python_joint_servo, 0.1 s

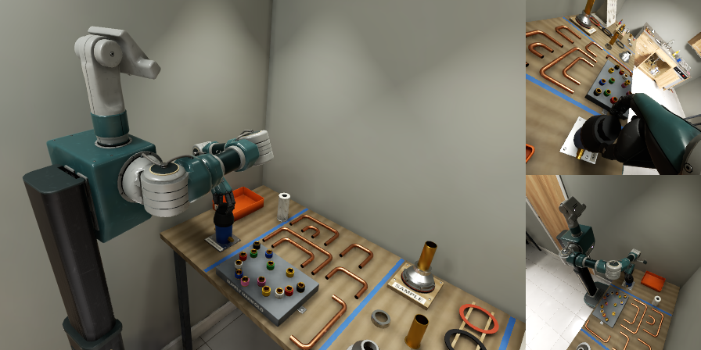R joints 89 2 -113 82 -85 105 4, 464 26 1005, 0 0 -100, -24 -97 0, 57, tips 15 11 124, 24 82 125, 6 83 125, -10 40 66, -22 40 59. Torso joints 833. Base. Camera -329 -690 1711, 73 50 -47, 59 -81 5
arm.servo_j([1.560, 0.028, -1.964, 1.430, -1.483, 1.828, 0.063])
arm.gripper.move(0.057)
arm.move_thumb(0.015, 0.011, 0.124)
arm.move_index(0.024, 0.082, 0.125)
arm.move_middle(0.006, 0.083, 0.125)
arm.move_ring(-0.010, 0.040, 0.066)
arm.move_little(-0.022, 0.040, 0.059)
torso.move(0.833)
base.move(0.000, 0.000, 0.000)

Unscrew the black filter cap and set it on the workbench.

arm.servo_j([1.508, 0.050, -1.894, 1.275, -1.298, 1.846, 0.373])
